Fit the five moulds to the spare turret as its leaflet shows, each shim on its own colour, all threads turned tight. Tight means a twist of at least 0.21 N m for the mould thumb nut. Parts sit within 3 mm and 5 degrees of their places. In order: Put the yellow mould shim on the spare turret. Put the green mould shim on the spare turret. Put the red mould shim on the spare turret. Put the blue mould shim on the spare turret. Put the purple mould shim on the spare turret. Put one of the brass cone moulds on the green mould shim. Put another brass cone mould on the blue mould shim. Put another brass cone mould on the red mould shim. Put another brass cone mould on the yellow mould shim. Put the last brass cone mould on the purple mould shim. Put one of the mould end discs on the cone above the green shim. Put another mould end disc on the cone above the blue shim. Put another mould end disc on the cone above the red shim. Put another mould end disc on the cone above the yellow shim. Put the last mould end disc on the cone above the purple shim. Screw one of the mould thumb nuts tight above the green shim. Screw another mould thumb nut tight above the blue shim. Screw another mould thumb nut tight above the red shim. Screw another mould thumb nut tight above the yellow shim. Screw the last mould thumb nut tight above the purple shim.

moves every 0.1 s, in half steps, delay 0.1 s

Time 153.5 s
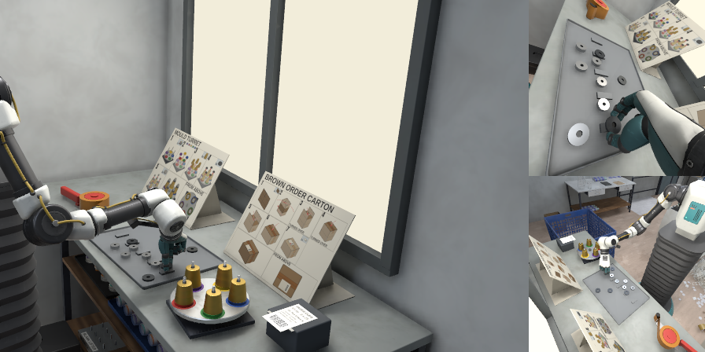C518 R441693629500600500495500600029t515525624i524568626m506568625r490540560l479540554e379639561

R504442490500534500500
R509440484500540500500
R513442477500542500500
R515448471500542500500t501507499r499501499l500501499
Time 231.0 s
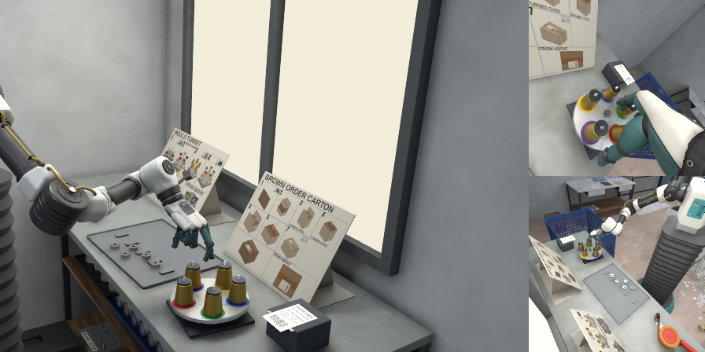C518 R464663589500600500587500451096t515488623i523603625m506601625r490540566l478539559e398613531

Rm500504500
Rt500504501i501499500m500497500
R485496508500488500500t500516501i500488500m500487500
R471496523500472500500i500488500
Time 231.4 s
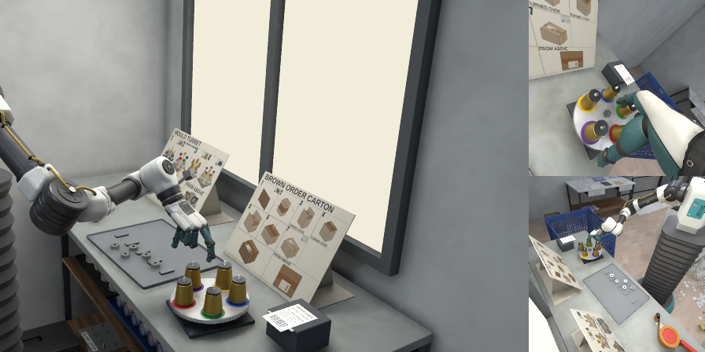C518 R464663589500600500588500452096t515491624i524602626m506603625r490540566l478539559e397613531

R462496533500462500500t500512500i500492499m500488500
R459496536500458500500t500512500i500490500m500488500
R457498536500458500500t500514500i500488500m500488500
R458498538500458500500t500513500i500488500m500488500
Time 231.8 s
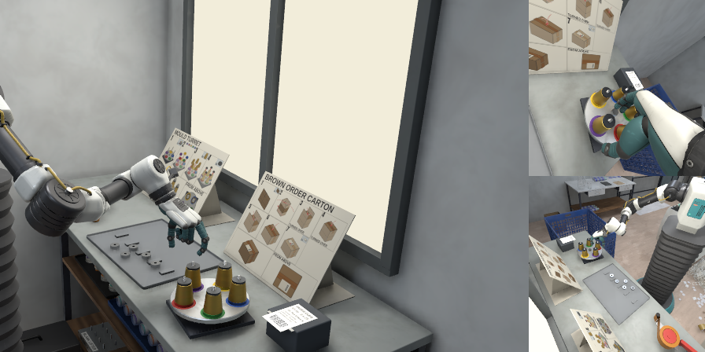C518 R458662594500600500596500472067t515507624i523589625m506588625r490540566l478539559e396613528

R459498536501458501500t500503500i500490500m500490500
R459498536501456501500t500502500i500495500m500495500
R459500536500456500500t500498500i500499500m499500500
R458500538501458499500t500510498i500495499m500496499r500500499l501500499
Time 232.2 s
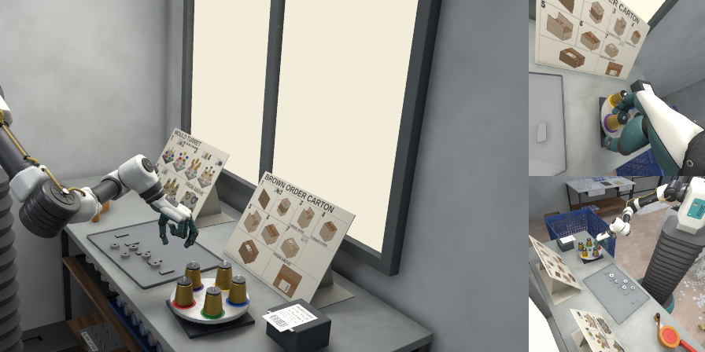C518 R451663602500600499600500501043t515517625i523575626m506575625r490540566l478539559e395613526

R458500538501458499500t499500500i500499500m500499500r500500501l501500500
R458500538501458501500t500511498i500493499m500494499r500500499l500500499
R458502538501458501500t500498501i500501501m500501501r500500501l500500501
R460502539500458500500i500502500
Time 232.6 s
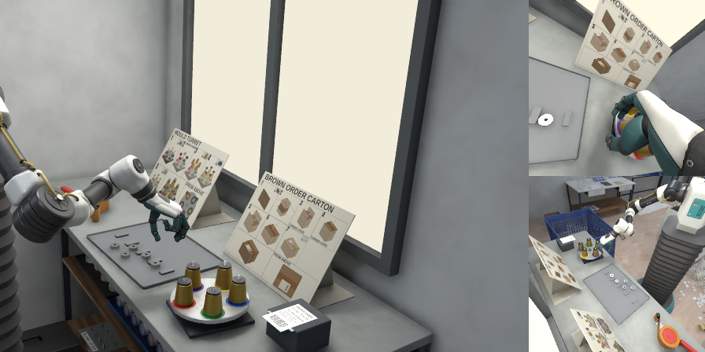C518 R442663611500600500594500533032t515524623i523571625m506571625r490540565l479540559e390617525

R459504536500458500500
R458504538500458500500t500498500
R459504536501458501500
R460504539503458500500
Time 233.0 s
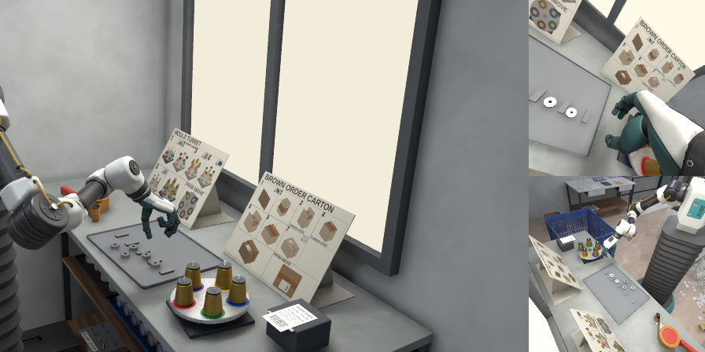C518 R436665617500600499583501555039t515520625i523574625m506574626r490540566l479539560e387621527

R461506537500458500500
R458508538500458500500
R459508536500458500500
R459508536500458500500
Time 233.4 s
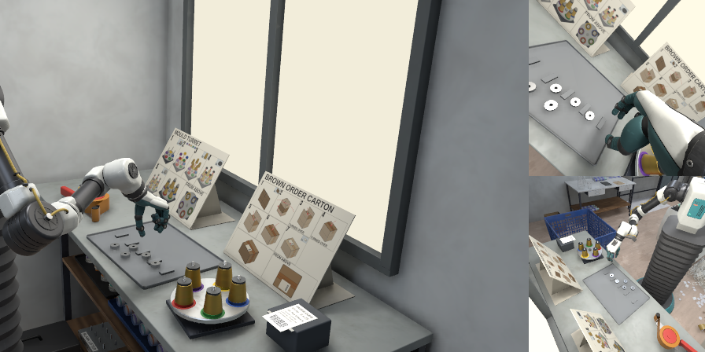C518 R427667626500600499561501579039t515520624i523574625m506574626r490540566l479539560e381629533

R462510536500458500500
R459512536501456501500
R461514535501456501500
R461514535501456499500
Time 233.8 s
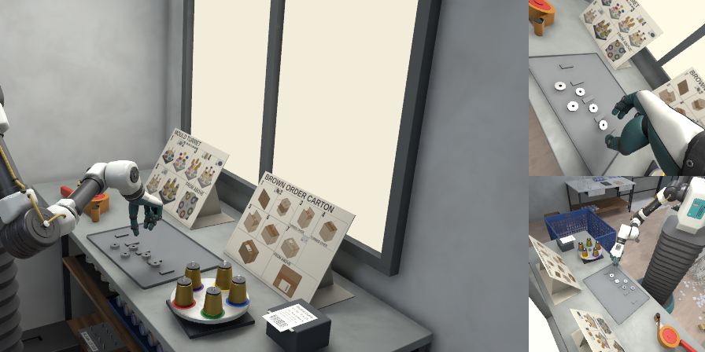C518 R420669633500600500536500593039t515520624i523574625m506574626r490540566l479539560e378634539

R461518535501458499500
R462520533500458500500
R465522533500458500500
R466524532500458500500
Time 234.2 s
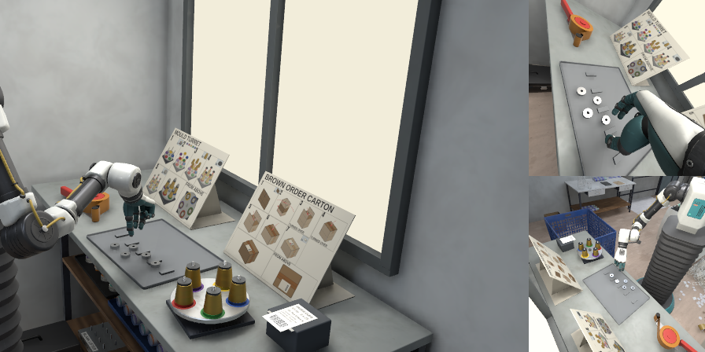C518 R414673639500600500511500599039t515520624i523574625m506574626r490540566l479539560e375638546

R468530530500458500500
R467534527500458500500
R473538524500458500500
R477542520500458500500
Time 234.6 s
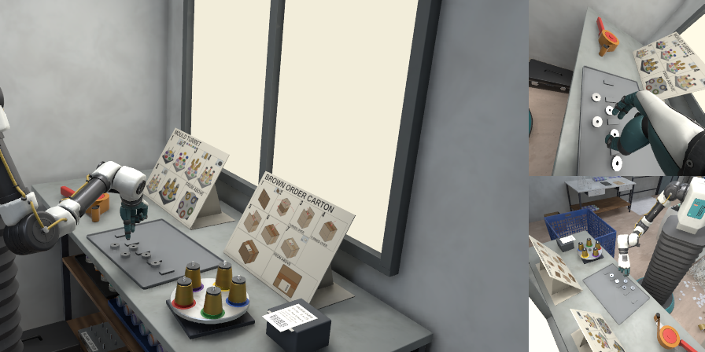C518 R408679646500600500483501598039t515520624i523574625m506574626r490540566l479539560e371642556

R482546514500456500500
R488548508501458501500
R493534505503468500500
R496516502
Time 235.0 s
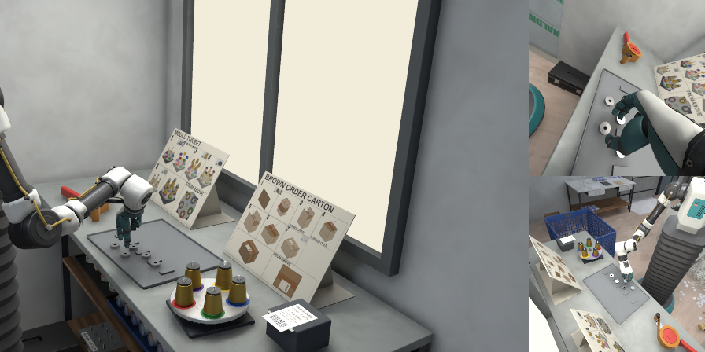C518 R405690649500600500452500588039t515520624i523574625m506574626r490540566l479539560e371643566

hold
hold
R497496497
hold
R499500499
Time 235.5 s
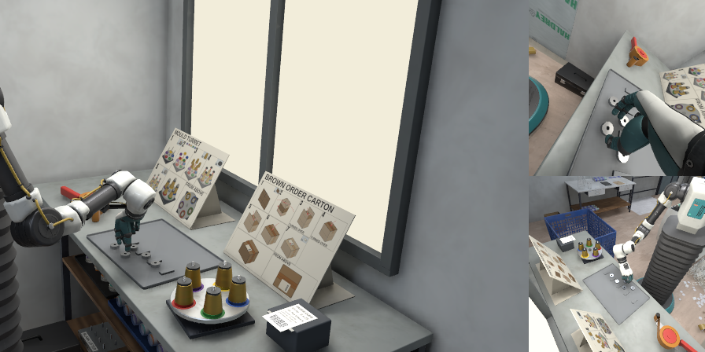C518 R404691649500600500449500586039t515520624i523574625m506574626r490540566l479539560e371643566

R500514500499500499500
R500526500
R500532500
R500528500
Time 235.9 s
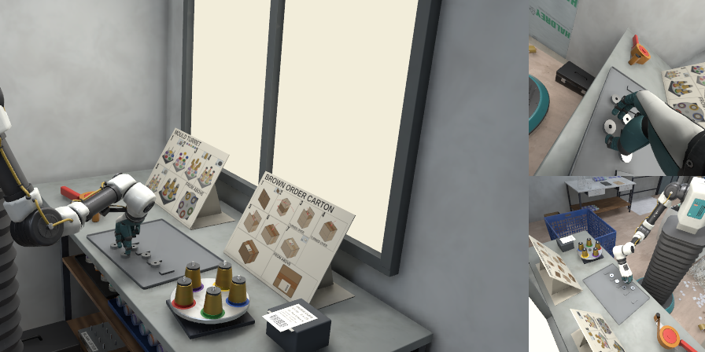C518 R405695649500600500449500586039t515520624i523574625m506574626r490540566l479539560e370643568

R499520499
R497512500
hold
hold
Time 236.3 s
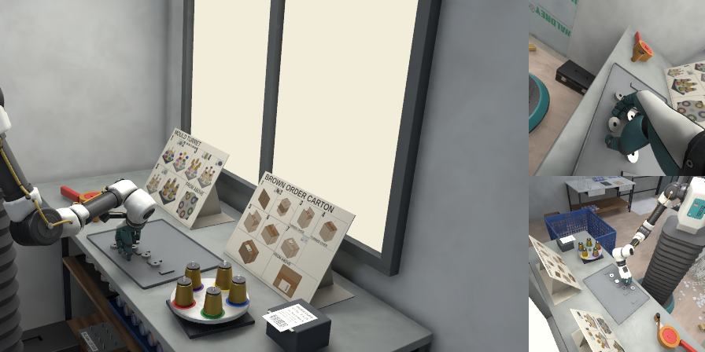C518 R405699649500600500449500586039t515520624i523574625m506574626r490540566l479539560e369644569

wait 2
Rt500503500i500498500m500497500
Rt500505500i500496500m500494500
Rt500505500i500496500
Rt500504500i500496500m500494500
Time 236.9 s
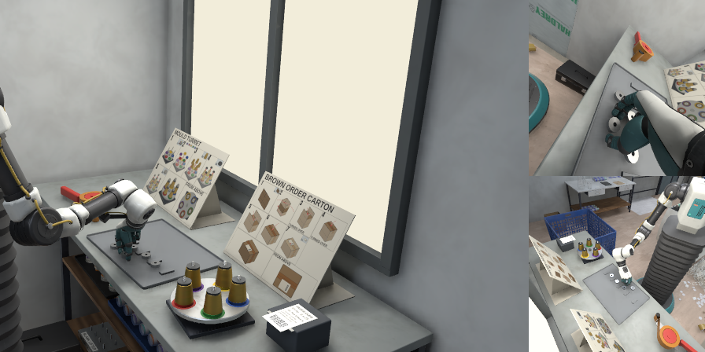C518 R405699649500600500449500586032t515523624i523571625m506570626r490540566l479539560e369644569

Rt500504500i500496500m500494500
Rt500504500i500496500m500494500
Rt500499500i500496500m500499499
Ri500496500m500500499
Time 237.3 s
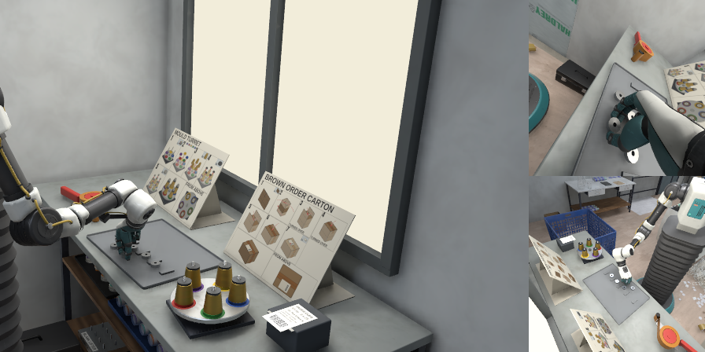C518 R405699649500600500449500586025t515526625i523567625m506565626r490540566l479539560e369644569

Ri500496500
Rt500502500i500501500
Rt500507499i500499500m500497500r500500499l500500499
Rt501509498i500498499m500497499r500500497l500500497
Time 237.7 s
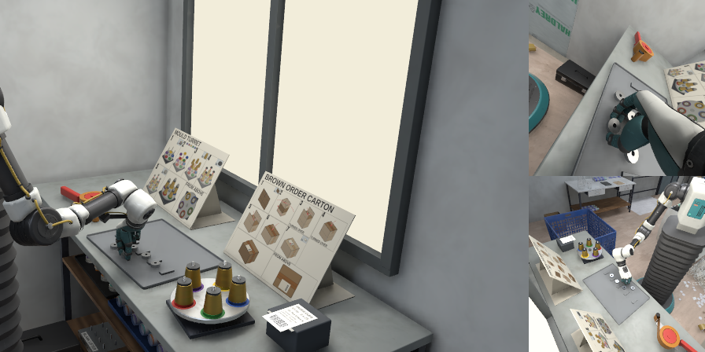C518 R405699649500600500449500586025t515525625i524565625m506565625r490540566l479539560e369644569

Ri499496499m500496499
R499490499t501509498i499496499m500495498r500500497l501500497
R499478499t500509498i499495499r500500497
R499464499500504500500r500500497l501501498
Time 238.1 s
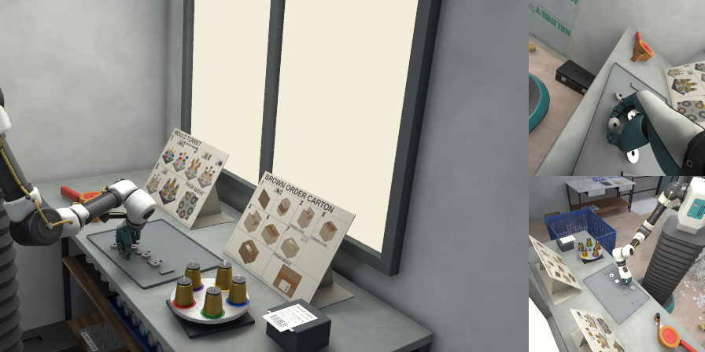C518 R405698649500600500449500586023t515527624i523564625m506565625r490540563l479540556e370643568

R499454499499508501500t500511498m500494498r500500497l500501498
R507434498499518501500r500500497l500500498
R521412495500528500500i499495498l500500498
R542402489500536500500t501512497i499494498m499493497r500501498l500501498
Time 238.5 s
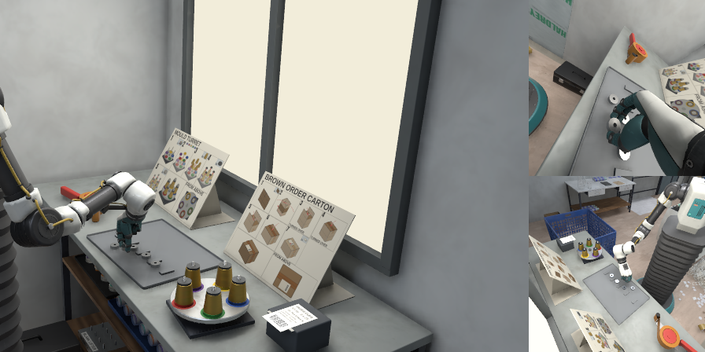C518 R406688649500600499456501590022t515527624i523564625m507564625r490540559l479540554e372642564

R563404484500538500500t501514496i499493498m499492497r500501498l500501498
R582416480500540500500
R596432476500540500500r500501499l500501499
R606448475500540500500
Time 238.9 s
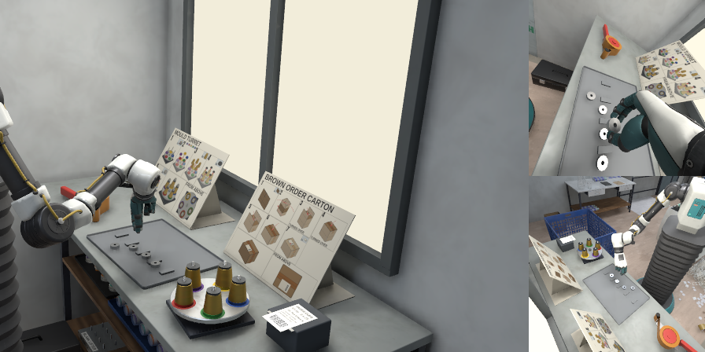C518 R417672646500600499478501598022t515527624i523564625m506564625r490541557l478541552e382637557

R612460474500540500500r499501499
R612472474500540500500
R616478473499540499500
R613484473500538497500r500502499
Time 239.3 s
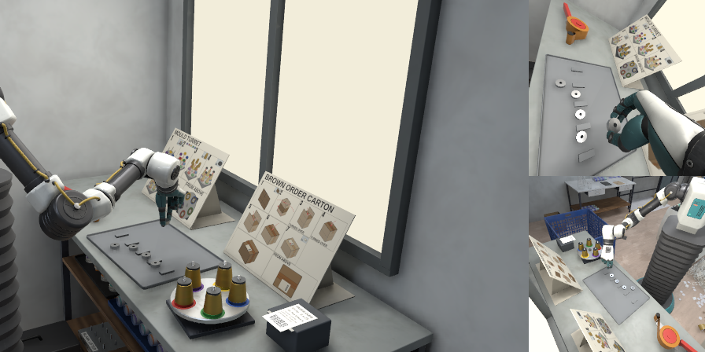C518 R442664641499600499508501600022t515527624i523564625m506564625r490542556l478542551e396625553

R605490473501536499500
R574494480501526499500
R533496490
hold
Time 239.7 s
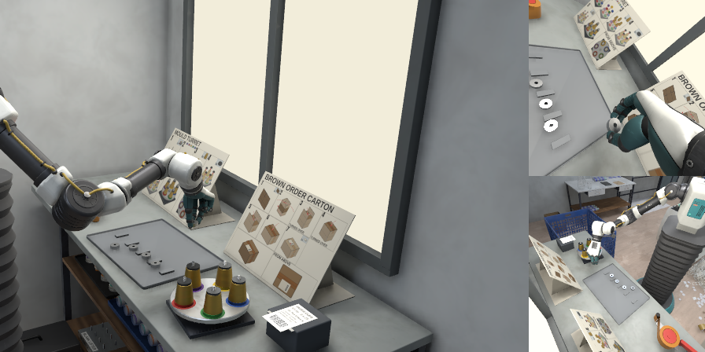C518 R460663636499600500528500596022t515527624i523564625m506564625r490543555l478542551e400621554

R496496499499500499500
hold
hold
B500500498
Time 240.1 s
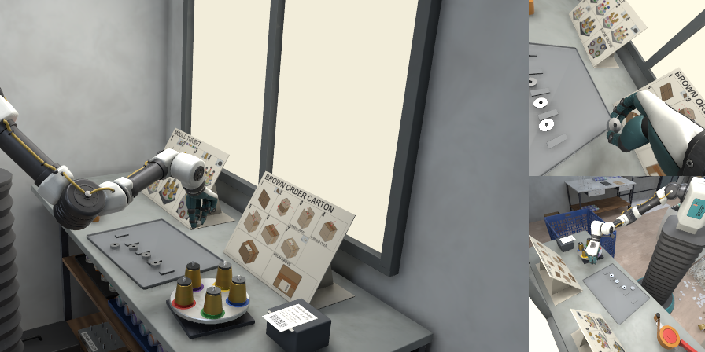C518 R461663636499600500529501596022t515527624i523564625m506564625r490543555l478542551e400621555

B501498489
B503495475
B506491459
B508489445
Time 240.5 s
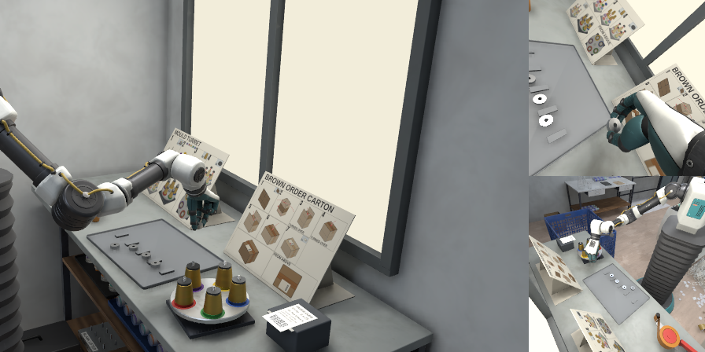C518 R463663631499600499533501595022t515527624i523564625m506564625r490543555l478542551e400621551

B509487435
B509486429
B508485428
B507485431
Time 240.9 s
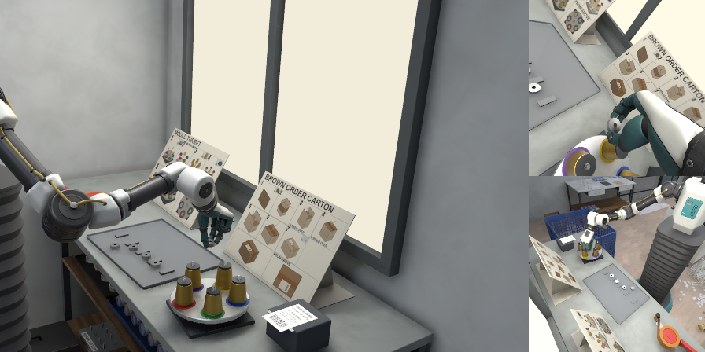C518 R476663601499600499549501587022t515527624i523564625m506564625r490543555l478542551e398621532

B507486437
B506489447
B504492459
B502495476
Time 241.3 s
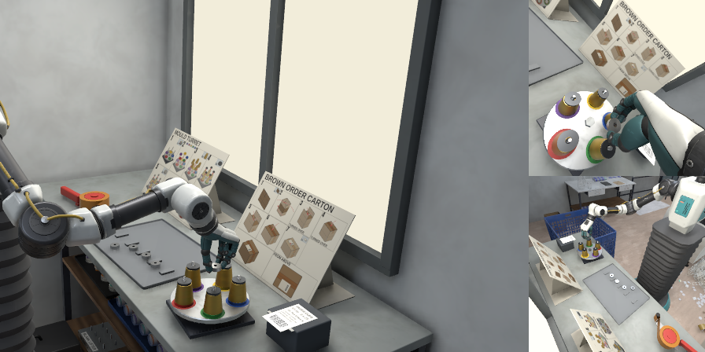C518 R482663564499600500566501575022t515527624i523564625m506564625r490543555l478542551e391620511

hold
hold
hold
hold
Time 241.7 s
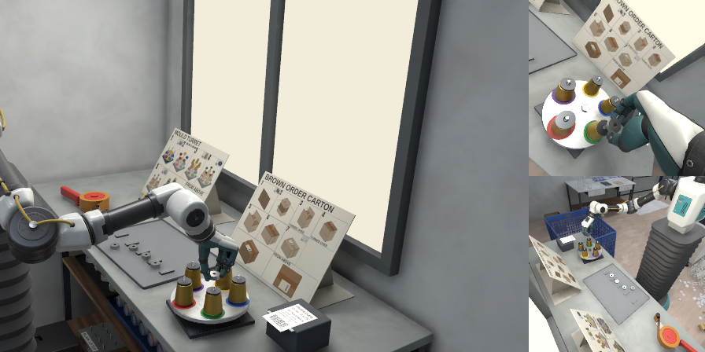C518 R481663559499600500568501574022t515527624i523564625m506564625r490543555l478542551e391621510

hold
hold
hold
hold
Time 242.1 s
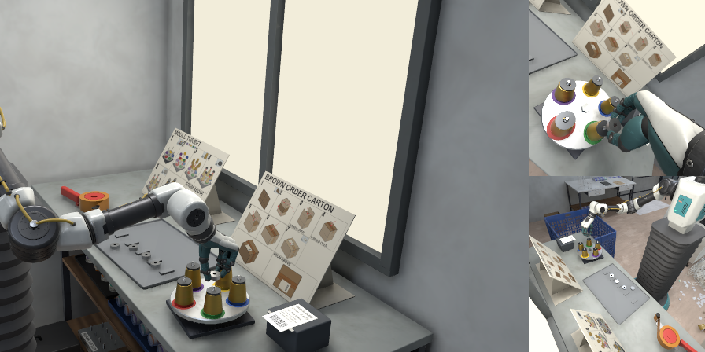C518 R481663559499600500568501574022t515527624i523564625m506564625r490543555l478542551e391621510

R493510505
R492522506
R493522505
R496514499
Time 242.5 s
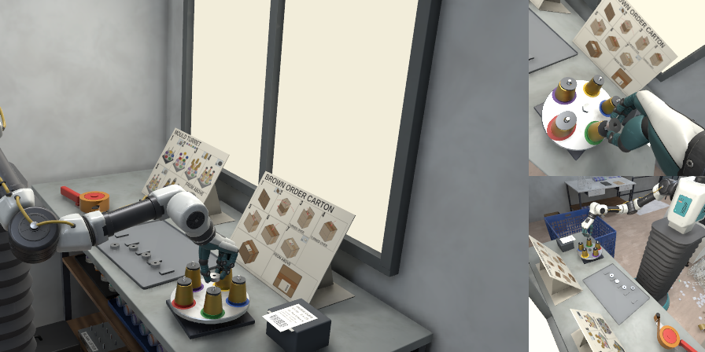C518 R481666560499600500568501574022t515527624i523564625m506564625r490543555l478542551e390623512

R496512499
R496512499
R496510499
R496508499500506500500
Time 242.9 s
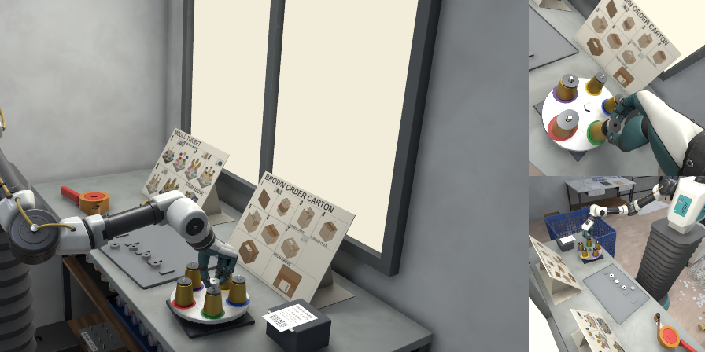C518 R481668560499600500568501574022t515527624i523563625m506564625r490543555l478542551e390623513

R497508497500534500500
R496508496500568500500
R494508497500592500500
R494498500500606500500
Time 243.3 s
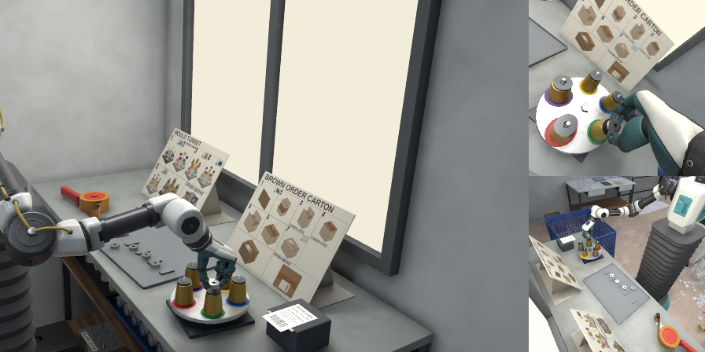C518 R481670560499600500581501558022t515527624i523563625m506564625r490543555l478542551e387626514

R494498500500598500500
R494498500500562500500
hold
hold
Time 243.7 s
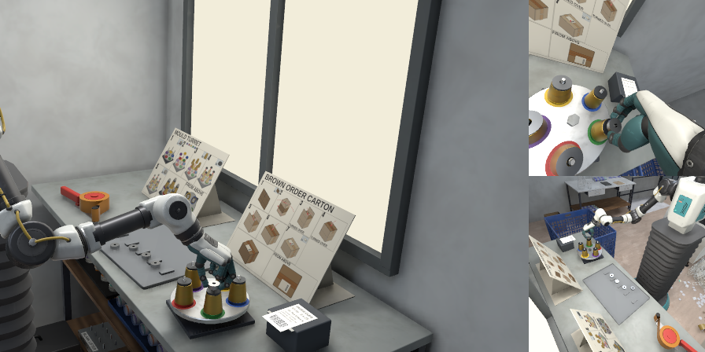C518 R481670560499600501600501502021t514527624i523563625m506564625r490543555l478542551e382635526

hold
R506498500t501508498i500496499m500495498
R516500501t500501500i500499500m500499500
R519498512t500499500i500502500m500502500
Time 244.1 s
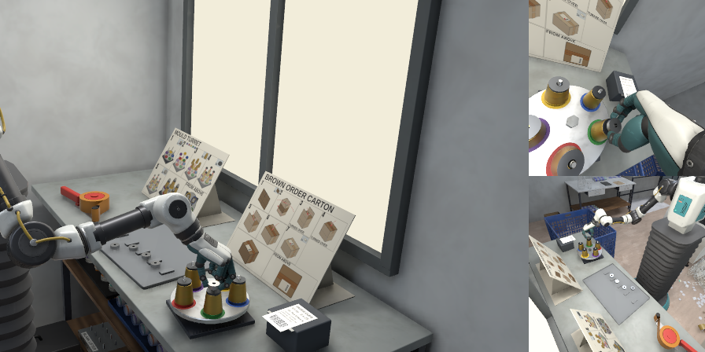C518 R482670560499600501600501501022t514526624i524562625m506564625r490543555l478542551e383635526

R518498522t500500499i500506501m500506501
R524500521t501502499i500508500m500508500r500499501l500499501
R528498514t503505499i500506500r500499502l500500503
R528496498t503508499i500504500r500498506l500499504
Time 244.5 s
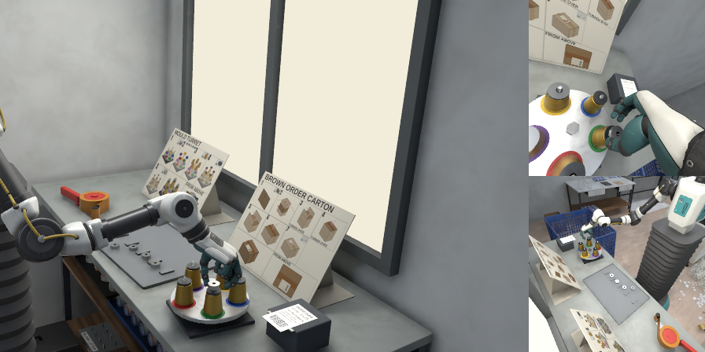C518 R486670563498600501600502501040t514514625i523568625m506569625r490543556l478542552e387634534

R526494483t501510499r500499504l501498506
R517494469t498511499m501500500r500499506
R505496461t495509499r500499505l500500502
R489498458t491505499r500499503l500500502
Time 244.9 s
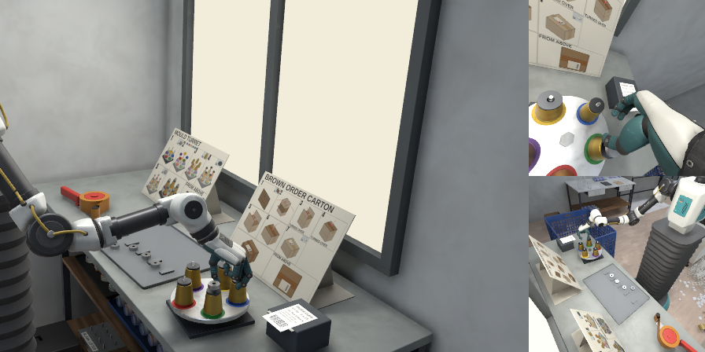C518 R491670562499600502600501501031t523525624i524571625m506571625r490541563l478540558e389632533

R475500464t489498500r500500502
R466500481t489492501
R462500498t492488502r500500501l501499501
R467500516t497486503
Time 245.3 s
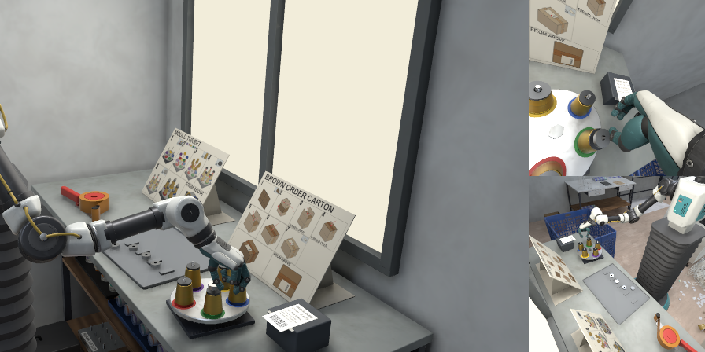C518 R488670556499600501600501501024t511532622i524571625m507571625r490540566l478540559e386632526

R475500528t500487503
R489498536t504490502
R503496535t507494501
R517496526t508500500
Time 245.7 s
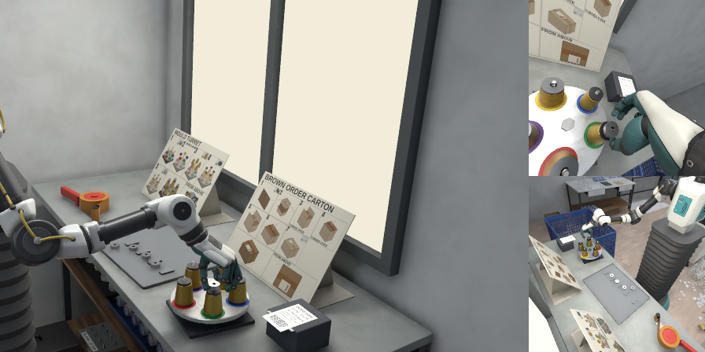C518 R484670560499600501600501501039t507517625i524571625m507571625r490540566l479539560e384634528

R523498513t506503500
R527496497t504506500
R525496482t502508500
R514496470t499510499
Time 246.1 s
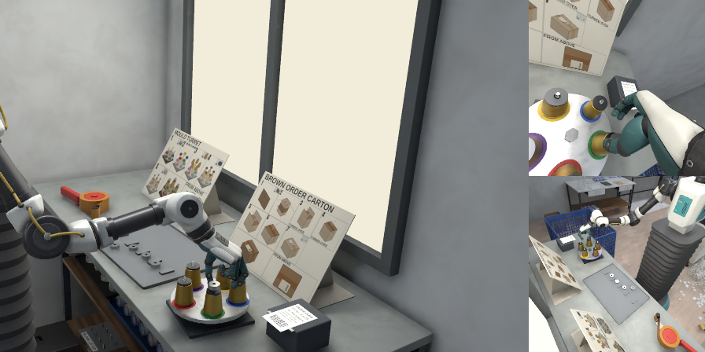C518 R489670564499600501600501501043t519513625i524571625m507571625r490540566l479539560e388633535

R505498461t496511499
R491498459t493509499
R478498462
R466502475t488497501
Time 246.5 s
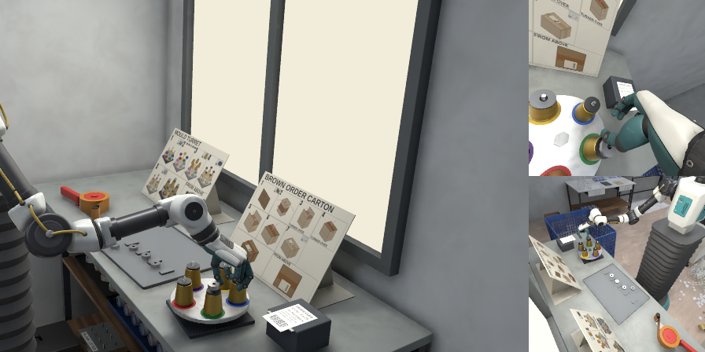C518 R491670559500600502600500501025t526531623i524571625m507571625r490540566l479539560e388632529

R459504492t485489502
R462504512t486483503
R467502527t491479503
R484502536t499481502
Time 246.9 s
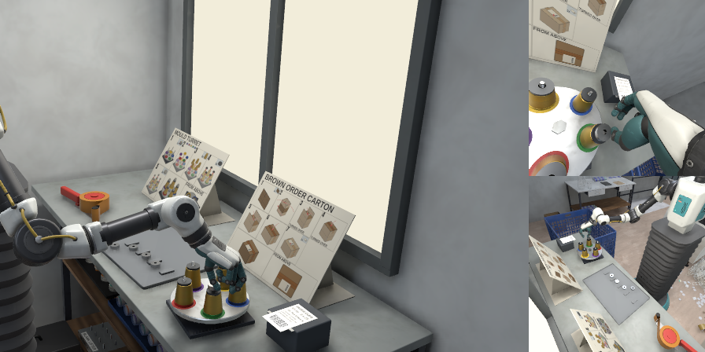C518 R485670557499600501600501501027t506529622i524571625m507571625r490540566l479539560e384634527

R499500537t504487501
R516498527t507494501
R523498513t507500501
R527498494t507505501
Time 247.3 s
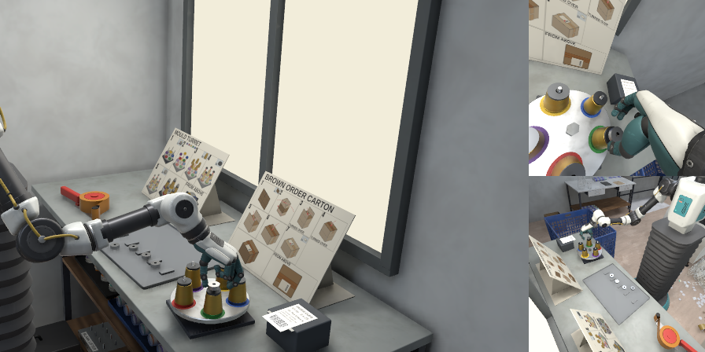C518 R486670564499600501600501501046t509510624i524571625m507571625r490540566l479539560e387634534

R523498483t505509500
R515496471t502514500
R505498461t497517499
R491498459t494517499
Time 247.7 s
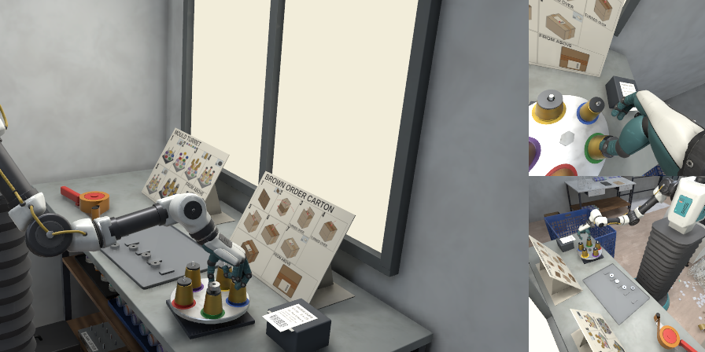C518 R490670562499600502600501501046t522510625i524571625m507571625r490540566l479539560e389633534

R481498461t492518499
R474498472t486518498
R471500482t482515498
R471500496t479511498
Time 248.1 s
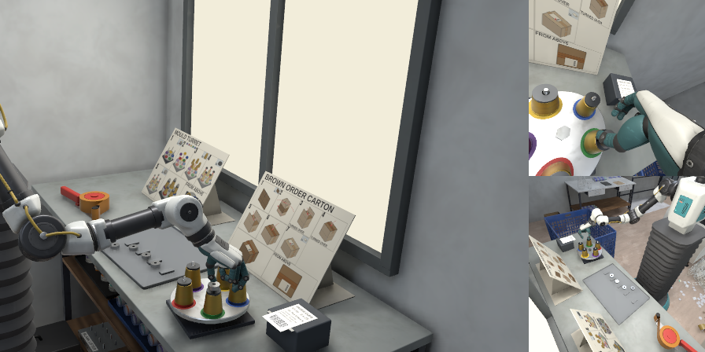C518 R487670559499600503600501500033t534523624i524571625m507571625r490540566l479539560e386633527

R476500506t477506499
R488498513t476501499
R501498517t477499499
R515496513t475499498
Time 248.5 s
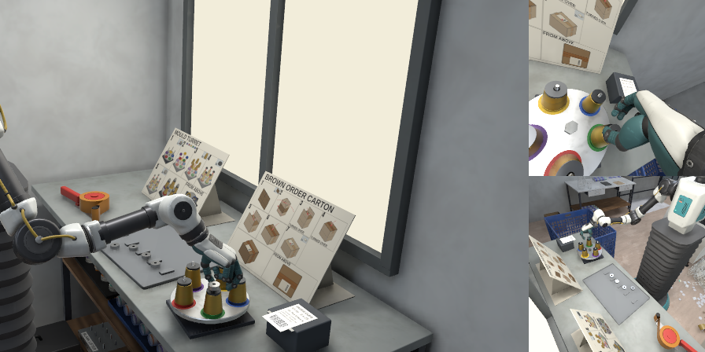C518 R484670562499600502600501500028t522528623i524571625m507571625r490540566l479539560e385635531

R523498504t477500497
R526496489t481502497
R524498473
R515498460t484505497
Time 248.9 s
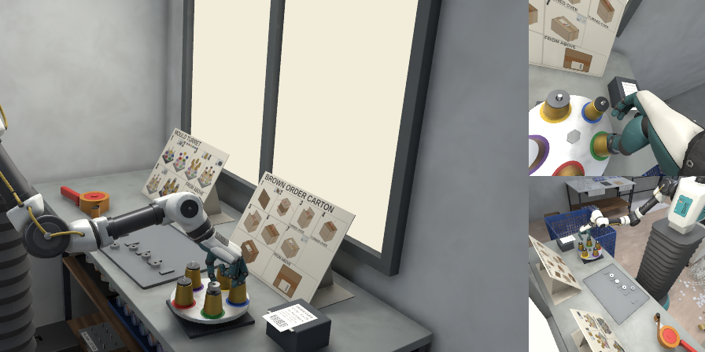C518 R489670565499600503600501500036t513520624i524571625m507571625r490540566l479539560e388633535

R506498449t483508497
R491498447t480505497
R472502462t487495499
R467496486t508495502
